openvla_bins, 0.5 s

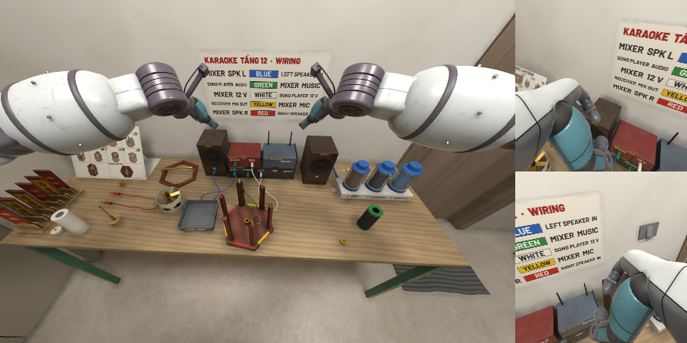R 175 -176 613, -44 33 84, 64 -54 55, 15, tips 24 33 133, 26 83 135, 9 55 93. L -169 -176 619, 43 34 84, 65 53 -55, 15, tips 24 -33 133, 26 -83 135, 9 -54 93. Base. Head 0 45. Camera 743, 0 -71 -71

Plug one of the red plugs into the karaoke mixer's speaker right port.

128 128 128 128 128 128 32 128 128 128 128 128 128 128 128 128 128 128 128 128 128 128 32 128 128 128 128 128 128 128 128 128 139 181 152 128 128
